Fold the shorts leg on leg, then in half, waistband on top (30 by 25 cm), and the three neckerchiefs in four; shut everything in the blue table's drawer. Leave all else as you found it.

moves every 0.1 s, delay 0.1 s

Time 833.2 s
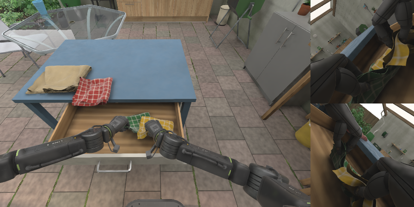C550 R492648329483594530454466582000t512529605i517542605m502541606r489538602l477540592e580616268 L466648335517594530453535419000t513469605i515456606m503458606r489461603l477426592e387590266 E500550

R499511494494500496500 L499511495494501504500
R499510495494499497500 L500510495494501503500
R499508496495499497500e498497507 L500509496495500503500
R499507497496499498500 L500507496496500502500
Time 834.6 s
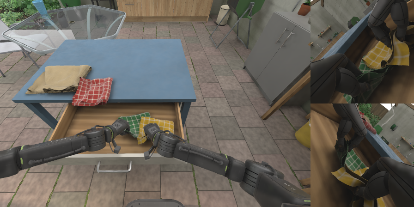C550 R491654327489597521452476584000t512529605i517542605m502541606r489538602l477540592e579616271 L466654333512597521451524416000t513469605i515456606m503458606r489461603l477426592e388590268 E500550

R500508499497501498500 L500509499497499502500
R500510498496501498500 L500509499496499502500e504500508
R500510498496502498500 L500510499496499502500e505500508
R500510498496502498500 L501510499496498502500e505501508
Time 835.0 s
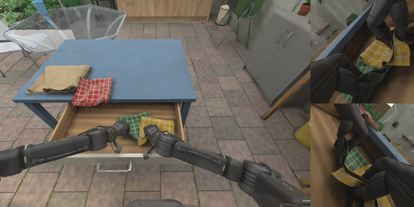C550 R491657327491598517453481586000t512529605i517542605m502541606r489538602l477540592e577616271 L465657332510598517452519414000t513469605i515456606m503458606r489461603l477426592e390590270 E500550

R500510499496502498500 L501510498496498502500
R501509499 L501509498497499502500
R501507499498501499500 L501507499498499502500
R501505499
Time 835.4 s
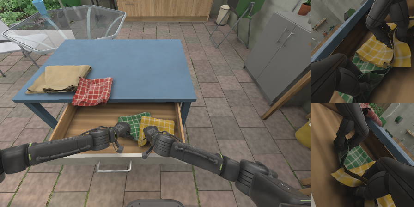C550 R491660326493599513454485587000t512529605i517542605m502541606r489538602l477540592e576617271 L466660332507599513453515413000t513469605i515456606m503458606r489461603l477426592e391591272 E500550

R500503499499500499500
R500501499
hold
hold
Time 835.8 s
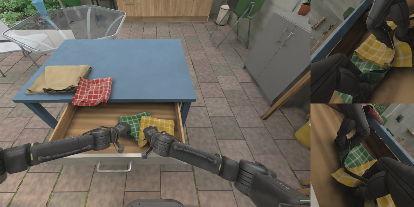C550 R491661326494599512454486588000t512529605i517542605m502541606r489538602l477540592e575617271 L466661332507599513453514413000t513469605i515456606m503458606r489461603l477426592e392591272 E500550

hold
R501498499t503522491i500489495m501495496r500502501l499502501 L500499498t502480492i501512495m500505497r500498500
R501498498t501506497i501503500m501508499r499513502l497511502 L499498497501500499500t501496498i502497500m500492500r499491501l500501500
R502497498t500488499i500520501m500519500r498525502l499524501 L499498496t500514500i502482500m500483500r498478501l500504500
R502497497t499481500i497526501m500520500r499525499l501524499 L499497496502500499500t500521500i501479499m501480500r498474501
R502496497t500480500i498521499m501514499r501516499 L499497496502500499500t499521500i501481499m501486499r499481500
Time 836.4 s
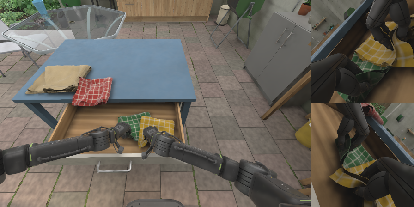C550 R492661326494599512454486588015t513525604i519553606m503554606r488556604l474557594e576617271 L465661331507599513453515413016t513474605i517446606m503446606r488447604l476429592e391591271 E500550

R502496497t500490500i499510499m501510500r502508498l502508498 L498497496503500499500t500511499i500491499m500490499r501494499
R502496497i500502499m501506500l501504499 L498498496503500499500t500503500r501497498
R502496497m500504500 L498498496503500499500r502498499
R502497496 L499497495502500499500
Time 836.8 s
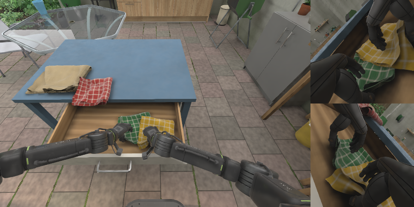C550 R492659325494599512454486588044t513511605i518568605m504567605r489568602l477569592e576617271 L465660331509598517454519413044t513489604i517433605m503433605r489434602l476430592e390591269 E500550

R502497496 L499497495502500499500
R502497497 L499497496502500498500r500499500
R501496497 L499498496503500498500
R501496497 L499498496
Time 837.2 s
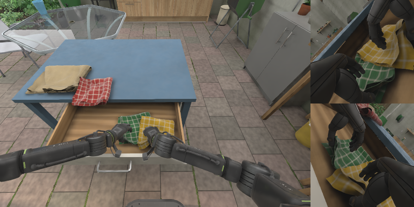C550 R493659324494599512454486588044t513511605i518567605m503568605r490568602l477570592e577616270 L464659329510598519454521414044t513489605i517433605m503433605r490432602l477430592e388591267 E500550

R501496497 L499497496502500499500
hold
L500499498501500500500
hold
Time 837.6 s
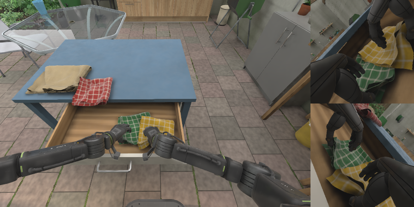C550 R493658324494599512454486588044t513511605i518567605m503568605r490568602l477570592e577616270 L464658329511597521454524414044t513489605i517433605m503433605r490432602l477430592e388591265 E500550

hold
hold
R501496498501500501500 L500496498501500500500
R502492497502500502500 L499492497502500499500
R503488496503500502500 L498488495
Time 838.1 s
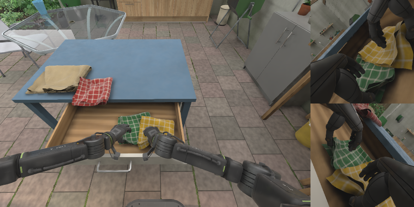C550 R493657323494599513454486588044t513511605i518567605m503568605r490568602l477570592e578616270 L464658328511597522454524415044t513489605i517433605m503433605r490432602l477430592e387591264 E500550

R503486495504500502500 L498485494503500498500
R503484495505500502500e508497498 L497484493503500498500
R503484495505500503500 L498484493503500498500
R503485495505500503500 L497486494503500499500
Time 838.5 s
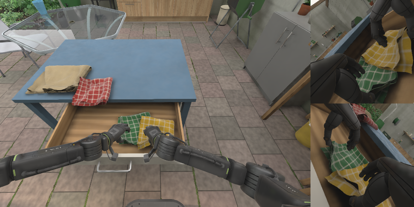C550 R493653322491598517454481587044t513511605i518567605m503568605r490568602l477570592e580616269 L463654327513596525455528415044t513489605i517433605m503433605r490432602l477430592e385589262 E500550

R503488496 L498488495503500499500
R502492497502500501500
R501495498 L500496498
hold
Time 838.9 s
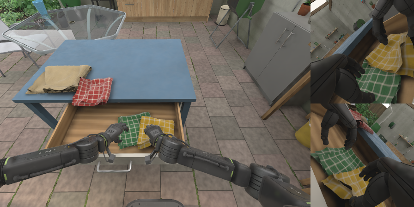C550 R494649321489597521455476586044t513511605i518567605m503568605r490568602l477570592e582616268 L462650326514595527455531416044t513489605i517433605m503433605r490432602l477430592e384588260 E500550

R500499499
hold
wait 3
R500492501503501502500t500495500i500506500m500505500r500505500l500506500 L500492500503499499500t500506499i500495500m500494500r500495500l500495500
R499484503507501503500t500489500i500511500m500511500r500511500l501507499 L499484501506497497500t500511500i500489500m500489500r500489500l501493499
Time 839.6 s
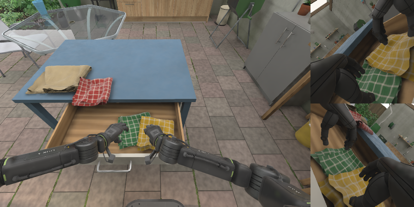C550 R494649321489597521455476586044t513511605i518568605m503568605r490569602l477570592e582616268 L462650326515595527455531416044t513489605i517432605m503432605r490432602l476430592e383588260 E500550

R498476505510502505500t500488500i500512500m500512500r500512500l501507498 L497476503509495496500t500512500i500488500m500488500r500488500l501493498
R497472507512502506500l500505498 L495473505511494495500l500494497
R496472510514503507500r500503500 L493471508513493494500
R495473513516503508500 L491472510514492494500e496499490
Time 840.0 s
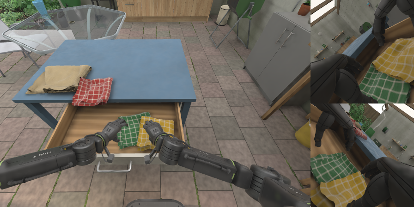C550 R493641324484594532458465584069t513498605i518580605m503580605r490581602l477579590e582617267 L461643327517591537461541417069t513501605i517420605m503420605r490419602l477422591e382587256 E500550

R493475517518504508500 L489473513516491494500
R492478519518504508500e491505497 L487476516516491494500
R491482521518504508500 L486479518516492495500
R491485521517504508500 L485483519515492495500
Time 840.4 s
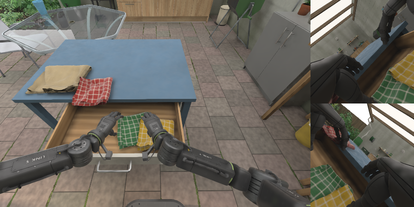C550 R490633330478584550466446577070t513498605i518581605m503581605r489581602l477580590e579618265 L457633333519582554473557423070t513502605i517420605m503420605r490419602l477422590e381587253 E500550

R491489520515503507500 L485487518513493496500
R492492517513502506500 L487490516511494497500
R495496511 L491494510507496498500
R498498505
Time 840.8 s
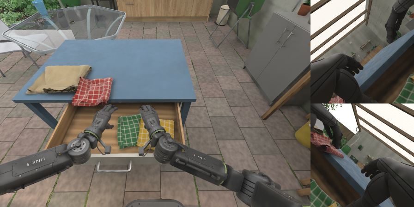C550 R487629337474573564473431567070t513498605i518581605m503581605r489581602l477580590e575620264 L452629339518572567481569430070t513502605i517420605m503420605r490419602l477422590e382590252 E500550

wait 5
R501499500
R502499500500501500500
hold
hold
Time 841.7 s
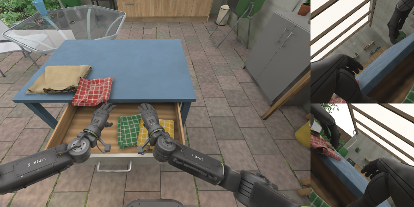C550 R487629339474571565474430566070t513498605i518581605m503581605r489581602l477580590e574621264 L451629340518571568483570431070t513502605i517420605m503420605r490419602l477422590e382590252 E500550

hold
B500501500
B500507500
B499520500
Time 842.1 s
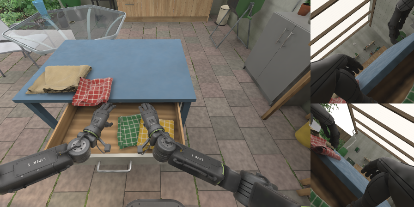C550 R487629339474571565474430566070t513498605i518581605m503581605r489581602l477580590e573621264 L451629340517571568482570431070t513502605i517420605m503420605r490419602l477422590e381590252 E500550

B497535500
L496500499 B496547501
B496554501
B496557501
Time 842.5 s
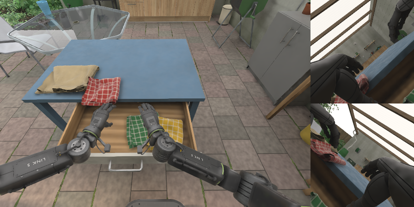C550 R487629339474571565474430566070t513498605i518581605m503581605r489581602l477580590e574621264 L451629340518571568483570431070t513502605i517420605m503420605r490419602l477422590e382590252 E500550

R501500500 B496556500
B496551500
B497541500
B498529501
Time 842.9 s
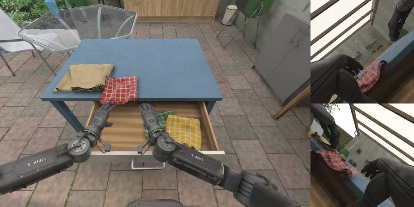C550 R488629339474571565474430566070t513498605i518581605m503581605r490581602l477580590e575621264 L452629340518571568483570431070t513502605i517420605m503420605r490419602l477422590e383590252 E500550

B499515501
hold
hold
hold
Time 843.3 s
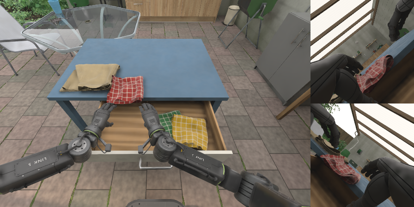C550 R487629339474571565474430566070t513498605i518581605m503581605r489581602l477580590e574621264 L452629340518571568482570431070t513502605i517420605m503420605r490419602l477422590e382590252 E500550

hold
hold
hold
hold
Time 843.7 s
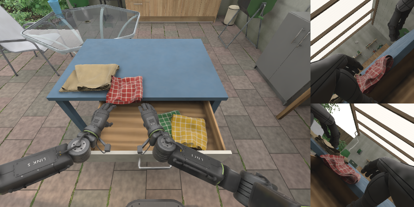C550 R487629339474571565474430566070t513498605i518581605m503581605r489581602l477580590e574621264 L452629340518571568483570431070t513502605i517420605m503420605r490419602l477422590e382590252 E500550

hold
R497502503501500500500t500498500i500502500m500502500r500502500l500501500 L501502503501499500500t500502500i500498500m500498500r500498500l499495498
R492505507502500501500 L500505507502498500500
R487507511503499501500l500502499 L500508512503497500500
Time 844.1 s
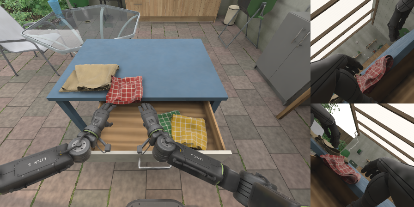C550 R486629340474570566474429566073t513496605i518582605m503582605r489583602l477581589e573621265 L451629341517570569483571432073t513504605i518418605m503418605r490417602l476418589e383591252 E500550

R484508514503499502500l500502499 L499509515504497499500
R483509517504499502500 L499510518505496499500
R483510519504499502500 L499511520505495499500
R483510521505498502500 L499511522505495500500
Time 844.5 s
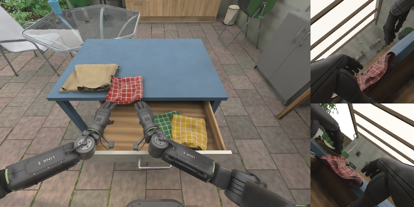C550 R480632345472567569475426562074t513496605i518583605m503582605r489583602l477582589e566622266 L451633347515567573487574434074t513504605i518417605m503418605r489417602l476417588e387596254 E500550

R484509523505498502500 L499510524506495500500
R486507525506498502500e478497512 L498510525506495499500
R487506527506499503500e478495514 L498510526507495499500
R489505528507499503500 L497509526507495499500
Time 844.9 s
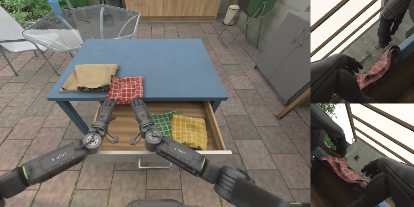C550 R475635354469562572475422557074t513496605i518583605m503582605r489583602l477582589e559621269 L450636356511562578491579439074t513504605i518417605m503418605r490417602l476417588e393603257 E500550

R491504529507500503500 L497508527508495499500
R494503528507500503500 L497506526508496499500
R496501528507500504500 L498505526508496500500e520510518
R499501525508500504500 L499503524508498500500
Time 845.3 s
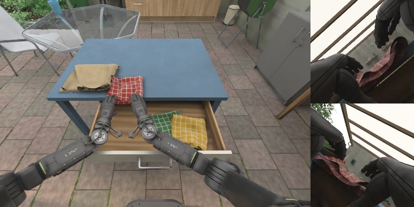C550 R472636364467555577478416550074t513496605i518583605m503582605r489583602l477582589e552618275 L449639365508554584495584446074t513504605i518417605m503418605r490417602l476417588e400607261 E500550

R501500524509500504500 L500501523509499500500
R502498521509500504500 L500500520509499499500
R502498519508500503500 L500500518508499499500
R502497516506500503500 L501499515507500499500
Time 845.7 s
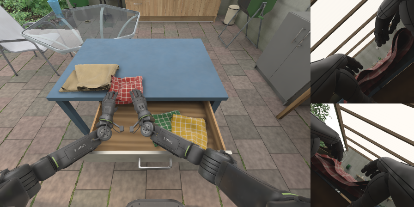C550 R472636372465545582482411542074t513496605i518583605m503582605r489583602l477582589e548614281 L448639372507545589497589455074t513504605i518417605m503418605r490417602l476417588e405609267 E500550

R502497513505500502500 L501499512506500500500
R502497508503500502500 L501499508
hold
hold
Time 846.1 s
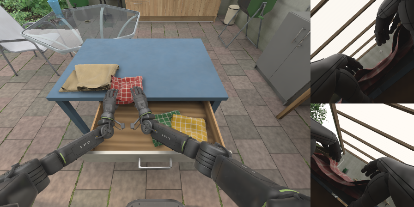C550 R472636375464541584484409538074t513496605i518583605m503582605r489583602l477582589e545611284 L448639376507541591497591459074t513504605i518417605m503418605r490417602l476417588e408609269 E500550

R501499499
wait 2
R501498499501500500500 L501498499501500500500
L501497499
R501497499502500501500 L501496499502500500500
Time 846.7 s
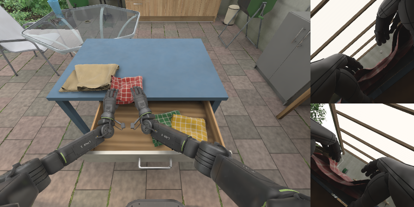C550 R473635375464540584484409537074t513496605i518583605m503582605r489583602l477582589e545611284 L449639376507540591497592460074t513504605i518417605m503418605r490417602l476417588e409609270 E500550

R501496499502500501500 L501494499502500500500
R501494499502500501500 L500493499503500500500
R502493499502500501500 L500491499
R502492499 L501490498
